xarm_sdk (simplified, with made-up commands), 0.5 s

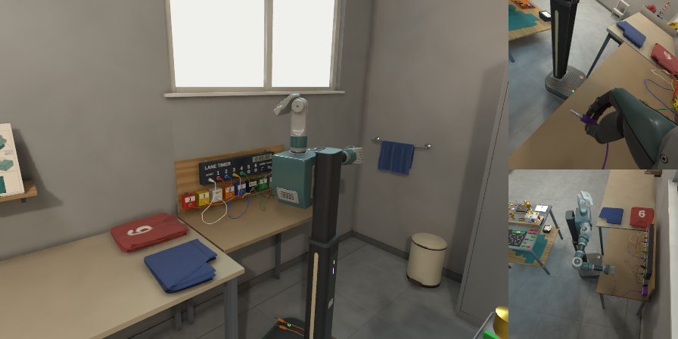R 235 -483 912, -18 -15 -97, 4 99 -16, 9, tips 15 35 124, 24 59 125, 6 60 125, -10 42 56, -22 42 51. Base. Camera -601 1145 1556, 59 -76 -26, -79 -61 0
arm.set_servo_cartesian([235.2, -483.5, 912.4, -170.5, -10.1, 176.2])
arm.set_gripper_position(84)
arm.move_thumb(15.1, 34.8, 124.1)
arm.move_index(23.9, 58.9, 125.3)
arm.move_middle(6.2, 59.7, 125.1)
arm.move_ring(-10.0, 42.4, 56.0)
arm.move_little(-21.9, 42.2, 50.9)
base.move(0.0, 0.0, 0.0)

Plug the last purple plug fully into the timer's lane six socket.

arm.set_servo_cartesian([244.2, -479.8, 933.7, -168.0, -11.1, 197.4])
arm.set_gripper_position(0)
arm.move_thumb(16.9, 53.6, 117.0)
arm.move_index(21.6, 49.2, 121.4)
arm.move_middle(5.7, 50.7, 121.4)
arm.move_ring(-10.2, 42.6, 55.9)
arm.move_little(-21.5, 42.2, 50.7)
base.move(0.2, -0.1, 0.0)
